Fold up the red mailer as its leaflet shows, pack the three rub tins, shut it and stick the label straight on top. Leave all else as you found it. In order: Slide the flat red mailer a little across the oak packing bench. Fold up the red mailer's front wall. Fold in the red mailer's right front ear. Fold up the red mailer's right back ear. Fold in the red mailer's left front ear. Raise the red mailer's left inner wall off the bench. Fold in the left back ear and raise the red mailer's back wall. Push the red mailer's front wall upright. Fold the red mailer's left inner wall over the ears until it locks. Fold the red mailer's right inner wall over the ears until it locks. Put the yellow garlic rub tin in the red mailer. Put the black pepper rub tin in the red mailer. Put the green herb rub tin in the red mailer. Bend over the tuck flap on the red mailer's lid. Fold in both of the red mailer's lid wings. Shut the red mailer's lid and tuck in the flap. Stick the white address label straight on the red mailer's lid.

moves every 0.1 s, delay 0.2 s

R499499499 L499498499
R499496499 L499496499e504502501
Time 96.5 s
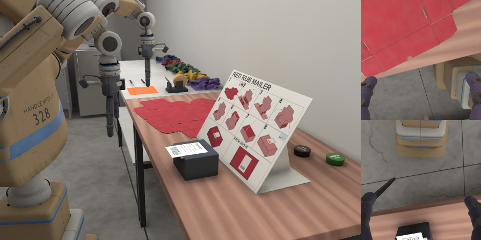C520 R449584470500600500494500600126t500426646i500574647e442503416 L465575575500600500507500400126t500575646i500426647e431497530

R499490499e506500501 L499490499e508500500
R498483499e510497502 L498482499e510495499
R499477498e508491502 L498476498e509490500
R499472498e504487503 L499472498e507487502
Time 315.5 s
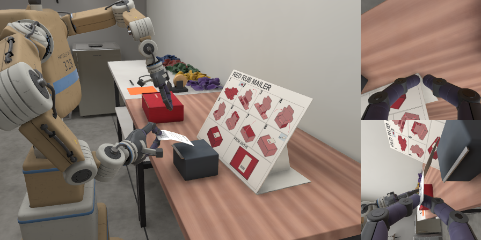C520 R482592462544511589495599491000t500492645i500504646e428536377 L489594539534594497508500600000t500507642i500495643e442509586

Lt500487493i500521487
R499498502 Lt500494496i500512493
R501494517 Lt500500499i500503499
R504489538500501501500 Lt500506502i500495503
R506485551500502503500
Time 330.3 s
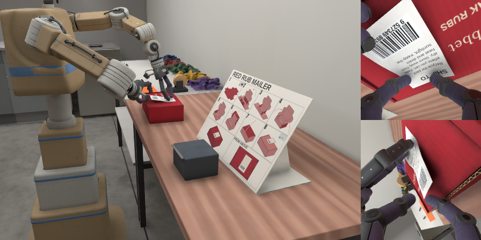C520 R461598597540540582453586481014t500484646i500514647e449555486 L486602603533594490528500596027t500521645i500478646e427518646

R493485474 L486493499t500498500i500506498e499491506
R493483472 L475493495t500479495i500522493
R493483472 L474498495t500466489i500535484
R493483472 L483504497t500497500i500496501
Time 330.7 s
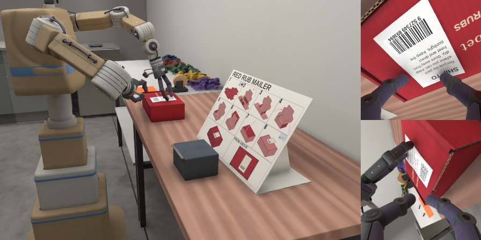C520 R457593588540540582453586481014t500484646i500514647e444551475 L483601603533594491528500596037t500531647i500478647e426515649

R495487479 L493508499
R498494491 L498507501
L499504501
L499505502t500505502
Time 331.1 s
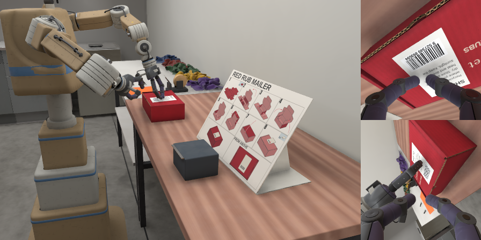C520 R455588577540540582453586481014t500484646i500514647e439545465 L477603601533594491528500596019t500519645i500483645e427516650

L497501501t500506502i500497501
L495493500t500507502
L487489498t500507502
L475490495t500502500
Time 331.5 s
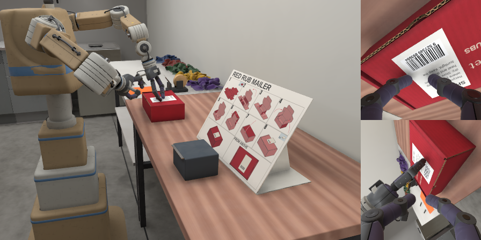C520 R455588577540540582453586481014t500484646i500514647e439545465 L477602601533594491528500596026t500521646i500479646e426515650

L474497495t500498500
L484506498i500501500
L494511499
L498509500
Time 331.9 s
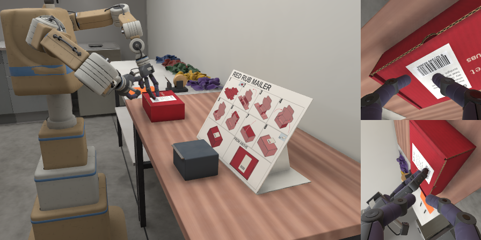C520 R455588577540540582453586481014t500484646i500514647e439545465 L468600599533594490528500596030t500524647i500478647e426514652

L499505501
L498505501
L498505500t500501500
hold
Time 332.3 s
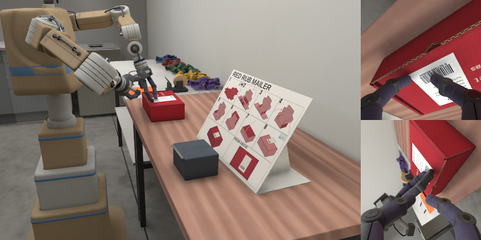C520 R455588577540540582453586481014t500484646i500514647e439545465 L468603599534594491528499596027t500522646i500478647e426515651

L498505500i500499500
Lt500501501
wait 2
Lt500501502
R498498500
Lt500502502
hold
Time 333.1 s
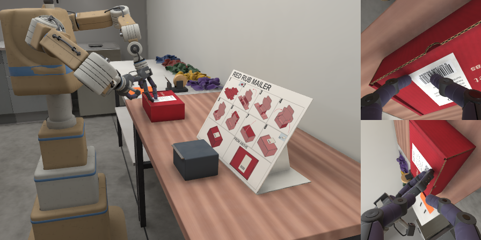C520 R455588577540540582453586481014t500484646i500514647e439545465 L468603599534594491528499596027t500522646i500478646e426516651

hold
R502495487t500489500i500512500 L501484503t500516501i500488500e498488504
R506490473t500477500i500524500 L504463508t500529500i500479500e495474509
R506487466t500475500i500526500 L505452518t500521499
R505488467 L502455527t500507499
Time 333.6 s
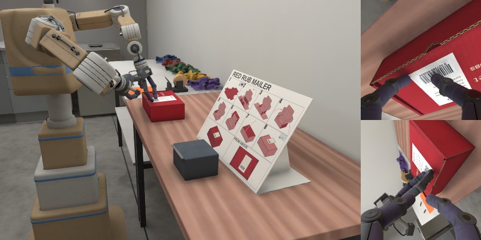C520 R456586573540540582453586481026t500478646i500520647e435541459 L469598600533594491528499596043t500532647i500472647e426510653

R506488468i500509499 L502458535t500498500
R507489470 L502463535
R504493481 L501477522
R501497494
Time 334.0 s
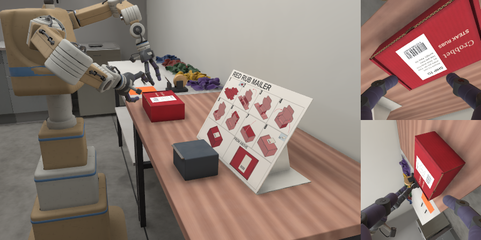C520 R460582559540540582453586481068t500457646i500542647e421532448 L471580612533594490528500596071t500545646i500458647e421499665

hold
hold
hold
hold
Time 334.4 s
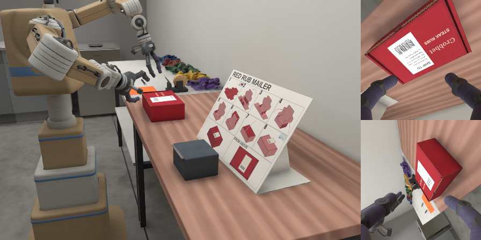C520 R461581555540540582453586481070t500457646i500543646e419531447 L471576615533594490528500596070t500544646i500457647e420498666

hold
R498498502
hold
hold
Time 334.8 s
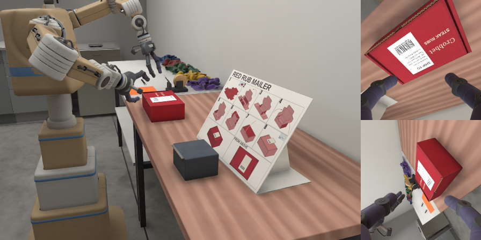C520 R460581555540540582453586481070t500457646i500543646e419531447 L471576615533594490528500596070t500544646i500457647e420498666

hold
hold
hold
hold
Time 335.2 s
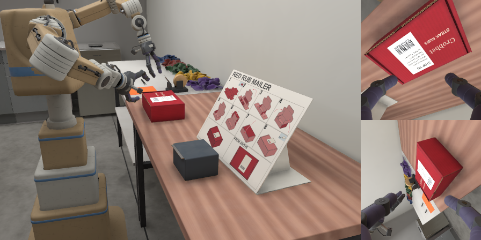C520 R460580556540540582453586481070t500457646i500543646e419531447 L471576615533594490528500596070t500544646i500457647e420498666

hold
hold
hold
hold
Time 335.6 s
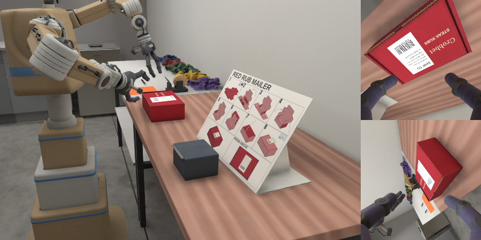C520 R460580556540540582453586481070t500457646i500543646e419531447 L471576615533594490528500596070t500544646i500457647e420498666

done
